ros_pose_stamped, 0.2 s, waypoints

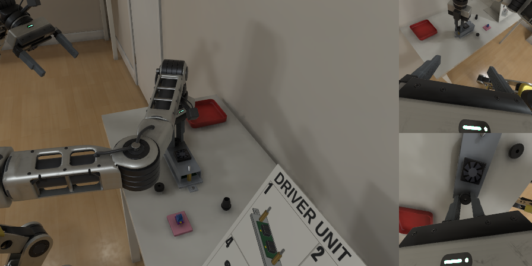R 533 -226 862, 0 0 -100, -100 -7 0, 24. L 371 65 1048, 27 -73 -63, -95 -31 -5, 110. Camera 35 -808 1450, 57 56 -59, 71 -70 2
right_pose: {position: {x: 0.5330, y: -0.2256, z: 0.8615}, orientation: {x: 0.730, y: -0.683, z: 0.002, w: 0.002}}
right_gripper: {position: 0.0242}
left_pose: {position: {x: 0.3706, y: 0.0653, z: 1.0485}, orientation: {x: 0.724, y: -0.541, z: 0.359, w: 0.234}}
left_gripper: {position: 0.1100}

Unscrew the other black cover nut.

right_pose: {position: {x: 0.5329, y: -0.2256, z: 0.8645}, orientation: {x: 0.956, y: -0.293, z: 0.000, w: 0.001}}
right_gripper: {position: 0.0001}
left_pose: {position: {x: 0.3704, y: 0.0654, z: 1.0486}, orientation: {x: 0.724, y: -0.541, z: 0.359, w: 0.234}}
